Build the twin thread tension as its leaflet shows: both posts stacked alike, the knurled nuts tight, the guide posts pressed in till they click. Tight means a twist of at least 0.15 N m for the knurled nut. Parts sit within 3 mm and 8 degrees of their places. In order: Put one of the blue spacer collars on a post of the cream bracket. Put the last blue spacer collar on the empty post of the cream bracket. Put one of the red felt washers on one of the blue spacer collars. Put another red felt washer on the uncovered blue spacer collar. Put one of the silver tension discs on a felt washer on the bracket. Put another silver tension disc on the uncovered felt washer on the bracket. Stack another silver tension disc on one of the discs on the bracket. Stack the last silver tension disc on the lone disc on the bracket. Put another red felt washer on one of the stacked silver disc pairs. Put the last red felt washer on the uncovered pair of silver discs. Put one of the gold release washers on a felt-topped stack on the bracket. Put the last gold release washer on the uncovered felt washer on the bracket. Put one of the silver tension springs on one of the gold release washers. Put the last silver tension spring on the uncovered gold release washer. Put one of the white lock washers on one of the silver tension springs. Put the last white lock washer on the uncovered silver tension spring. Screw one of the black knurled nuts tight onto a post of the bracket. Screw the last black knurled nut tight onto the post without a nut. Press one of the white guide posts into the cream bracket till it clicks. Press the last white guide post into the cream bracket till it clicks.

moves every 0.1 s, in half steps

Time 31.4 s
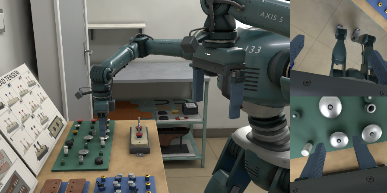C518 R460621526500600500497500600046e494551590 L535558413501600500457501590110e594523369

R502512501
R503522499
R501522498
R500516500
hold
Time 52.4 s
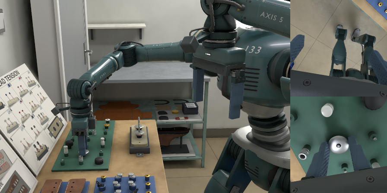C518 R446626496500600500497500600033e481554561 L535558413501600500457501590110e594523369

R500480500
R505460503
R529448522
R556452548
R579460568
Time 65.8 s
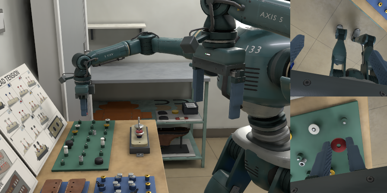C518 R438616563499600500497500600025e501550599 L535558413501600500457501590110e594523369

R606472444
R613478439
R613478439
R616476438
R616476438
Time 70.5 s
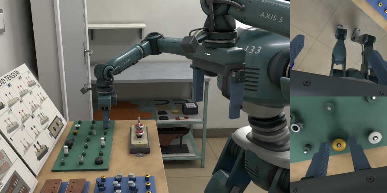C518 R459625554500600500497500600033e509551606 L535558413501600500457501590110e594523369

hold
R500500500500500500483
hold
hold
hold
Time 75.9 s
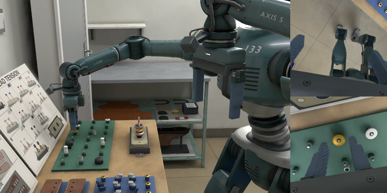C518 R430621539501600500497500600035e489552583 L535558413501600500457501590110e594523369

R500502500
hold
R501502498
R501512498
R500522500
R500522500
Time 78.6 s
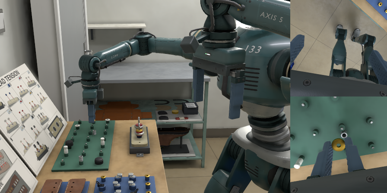C518 R451613537499600500497500600022e498549596 L535558413501600500457501590110e594523369

R638472489
R638472489
R636474490
R614482491
R586494492
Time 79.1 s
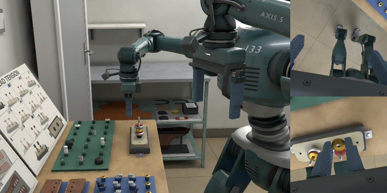C518 R485606534498600500497500600022e508548605 L535558413501600500457500590110e594523369

R550504495
R523510499
R507510499
hold
hold
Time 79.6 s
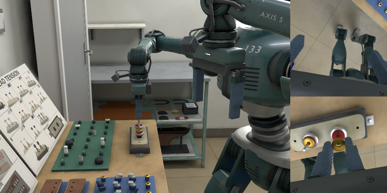C518 R492608533500600500497500600022e509549606 L535558413501600500457501590110e594523369

hold
R500500500
R500504500
R500508500
R500516500
R500526500
R500536500
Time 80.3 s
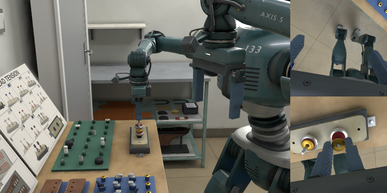C518 R492611533499600500497500600022e509549606 L535558413501600500457501590110e594523369

R500532500
R500520500500500500515
R500508500500500500509
hold
hold
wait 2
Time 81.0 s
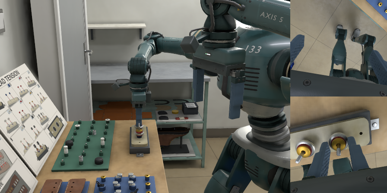C518 R492616533500600500497500600031e508550605 L535558413501600500457501590110e594523369

R489488499e496490498 Le500502500
R473476499
R444476499500498500500
R421490503500496500495
R404504509500496500500
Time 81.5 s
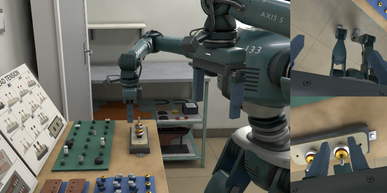C518 R482612533500600500495500600030e506549604 L535558413501600500457501590110e594524369

R397514517500494500500
R395522522500494500500
R396524523500494500500
R412524520499494502500
R431526515501494503500
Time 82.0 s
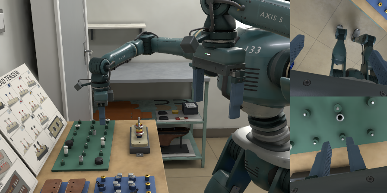C518 R456617539501600500490500600026e500550598 L535558413501600500457501590110e594524369

R457524508501494503500
R479520505
R494512503
hold
hold
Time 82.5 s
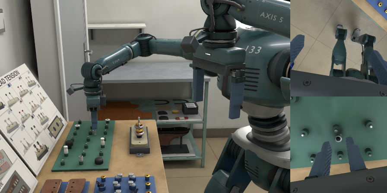C518 R450621540500600500488500599026e498551596 L535558413501600500457501590110e594524369

hold
R500516500
R500532500e496502495
R501536498e493502492
R501526498
hold
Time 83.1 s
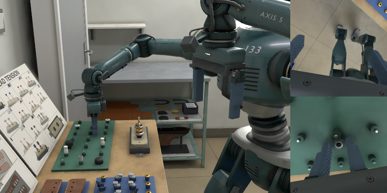C518 R450627540500600500487500599026e497552594 L535558413501600500457501590110e594523369

hold
R500500500
R500500500500500500483
hold
hold
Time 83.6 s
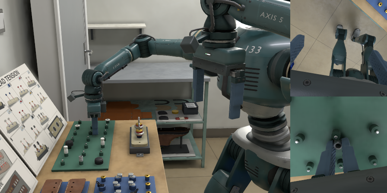C518 R450628540500600500488500599012e497552595 L535558413501600500457501590110e594523369

hold
hold
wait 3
R500484500
R504464497
R525450488500502500500
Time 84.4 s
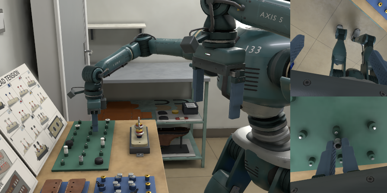C518 R451623540500600500488500599012e498551595 L535558413501600500457501590110e594523369

R550448475
R575452463500504500500
R591458454
R599464452501506498500
R602464451499506497500
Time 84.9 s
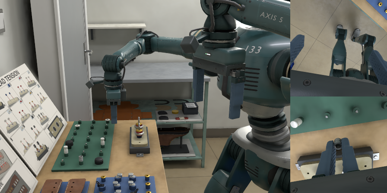C518 R472611529499600500492500600012e500549598 L535558413501600500457501590110e594523369

R600466450499506497500
R597468452e482486479 Le500500500
R582476458501504498500e478484477
R563488468501504498500
R537502482498504499500
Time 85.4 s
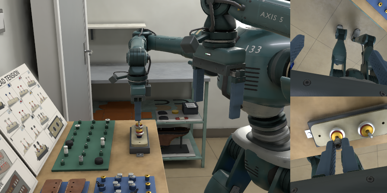C518 R493605518500600500496499600012e496546593 L535558413501600500457501590110e594523369

R516510491498502499500
hold
hold
R500500500
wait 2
R499502502
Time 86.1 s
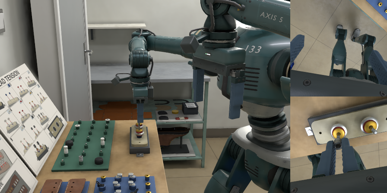C518 R494607517500600500496500600012e495546592 L535558413501600500457501590110e594523369

R499504502
R500508500
R500514500
R500524500
R500530500
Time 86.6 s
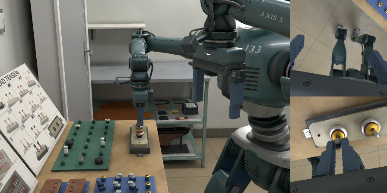C518 R494611518500600500496500600012e495548592 L535558413501600500457501590110e594523369

R500526500
R500518500500500500514
R500508500500500500510
hold
hold
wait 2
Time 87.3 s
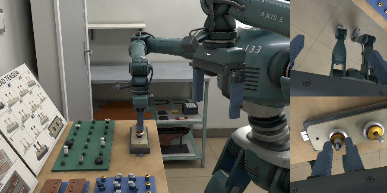C518 R494614518500600500496500600022e495549592 L535558413501600500457501590110e594523369

R488488498
R471476495500500500504
R441476486
R420486472
R410500449e462494440
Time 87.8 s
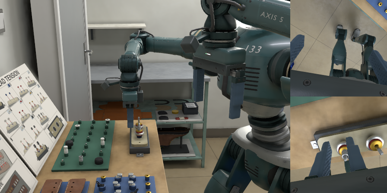C518 R483610515500600500496500600026e493548589 L535558413501600500457501590110e594523369

R412510427e454494421
R414514415
R415514413
R414514412
R417516414
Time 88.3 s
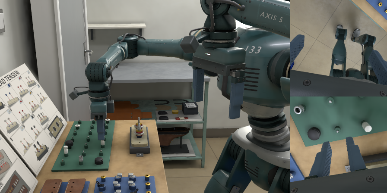C518 R460613495501600500496500600026e481548565 L535558413501600500457501590110e594523369

R430516423
R444518440
R465520463
R485518482
R494514494
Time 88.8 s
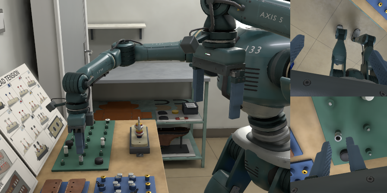C518 R447617482501600500496500600026e479552548 L535558413501600500457501590110e594523369

hold
hold
hold
R500516500
R500532500
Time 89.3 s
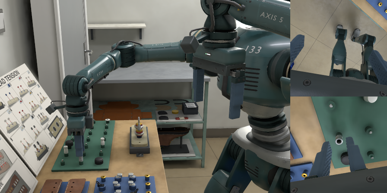C518 R447620482500600500496500600026e479552548 L535558413501600500457501590110e594524369

R500536500
R500526500
R500514500
hold
hold
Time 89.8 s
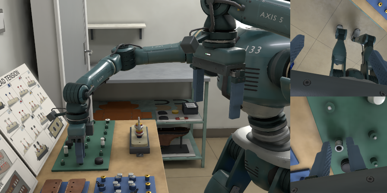C518 R447625482500600500496500600026e479555548 L535558413501600500457501590110e594524369

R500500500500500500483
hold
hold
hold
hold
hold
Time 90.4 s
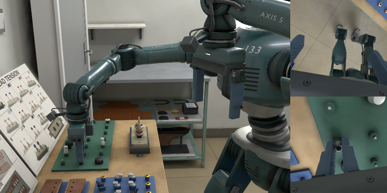C518 R447625482500600500496500600012e479555548 L535558413501600500457501590110e594524369

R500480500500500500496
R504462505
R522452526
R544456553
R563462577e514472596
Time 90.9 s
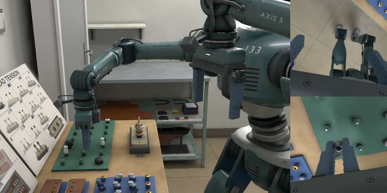C518 R453615489499600500496500600013e479551556 L535558413501600500457500590110e594524369

R575470589
R581476594
R581478594
R582476597
R580478596
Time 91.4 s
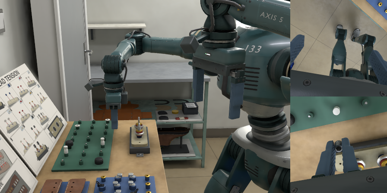C518 R474609513499600499496501600012e489547583 L535558413501600500457500590110e594523369

R582478597
R579480593
R567486578
R553496561
R531506535
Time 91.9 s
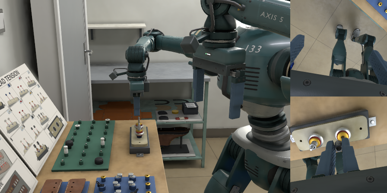C518 R491605532500600499496501600012e507548604 L535558413501600500457500590110e594523369

R512512516
hold
hold
hold
R501502498
R501506498
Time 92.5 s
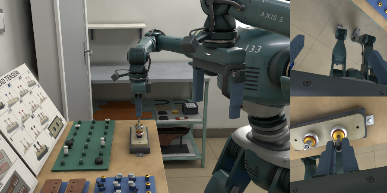C518 R492607533500600500496500600012e509548606 L535558413501600500457501590110e594523369

R500510500
R500514500
R500522500
R500530500
R500528500
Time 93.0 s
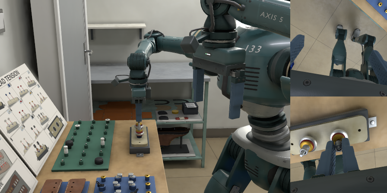C518 R492613533500600500496500600012e508549606 L535558413501600500457501590110e594523369

R500518500500500500514
R500508500500500500509
hold
hold
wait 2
R485486499
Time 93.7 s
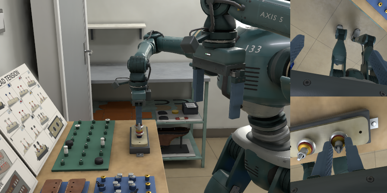C518 R492614533500600500496500600021e508549605 L535558413501600500457501590110e594523369

R467474502500500500510
R439480517
R418494537
R414508569
R423520595
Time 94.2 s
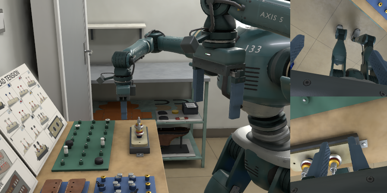C518 R476611541501600500496500600031e510549607 L535558413501600500457500590110e594523369

R427526608
R433526607501500503500
R441526595
R454526573
R471526546
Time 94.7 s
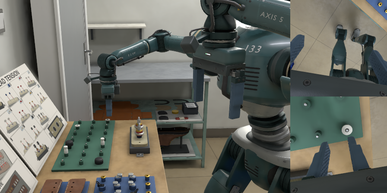C518 R461618566500600500496500600031e518549612 L535558413501600500457500590110e594523369

R486522522
R496512507
hold
hold
R501512498
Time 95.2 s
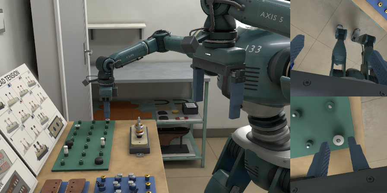C518 R459621569500600500496500600031e518549612 L535558413501600500457501590110e594523369

R501524498
R501524498
R500516500
R500508500
hold
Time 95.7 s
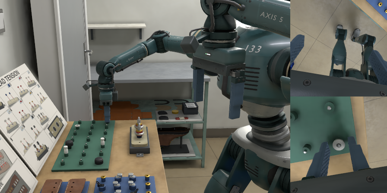C518 R459626569500600500496500600031e517550611 L535558413501600500457501590110e594523369

hold
R500500500500500500482
hold
hold
hold
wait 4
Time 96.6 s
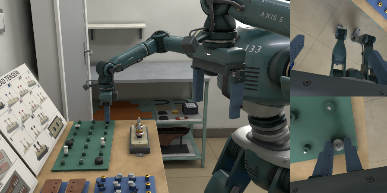C518 R459626569500600500496500600019e517550611 L535558413501600500457501590110e594523369

R500480500
R503458495
R523448467
R545454434
R561462408
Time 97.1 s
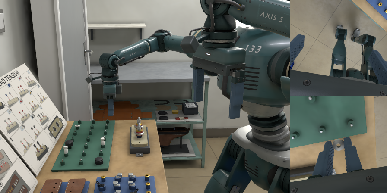C518 R465615560499600500496500600019e518549612 L535558413501600500457501590110e594523369

R571468395
R576472389
R577472387
R576474389e435500451
R574476393e430494441
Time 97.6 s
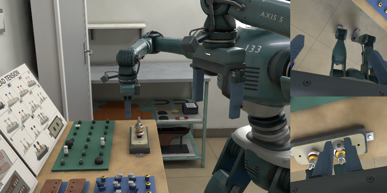C518 R484608531499600501496499600019e507550604 L535558413501600500457501590110e594523369

R564482407
R548492428
R526504460
R512510482
R503508495
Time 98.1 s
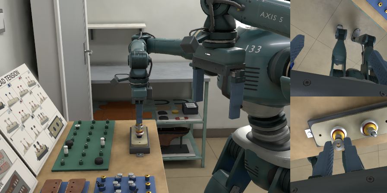C518 R493607518500600500496500600019e495550592 L535558413501600500457501590110e594523369

R501504498
hold
hold
R499502502
R497504501
R497508501
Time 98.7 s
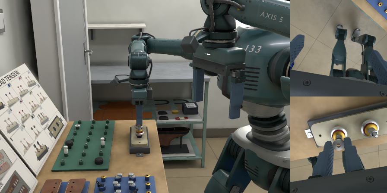C518 R493608518500600500496500600019e495550592 L535558413501600500457501590110e594523369

R500510500
R500512500
R500512500500500500515
R500508500498500499509
R500504500
